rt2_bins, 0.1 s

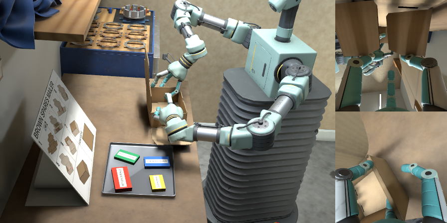R 507 -90 912, 59 -3 -80, -78 -25 -57, 67, tips 0 -52 146, 30 17 145, -35 16 146. L 537 120 954, -6 -99 -14, 86 2 -51, 50, tips 0 33 147, 28 -16 147, -28 -16 147. Base. Camera 922 1489 1787, -24 -82 -52, -97 23 8

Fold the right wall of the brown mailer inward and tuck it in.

0 128 128 127 128 128 128 161 128 127 128 128 128 128 127 129 128 128 128 128 128 128 128 149 128 128 128 128 128 128 128 128 128 128 128 128
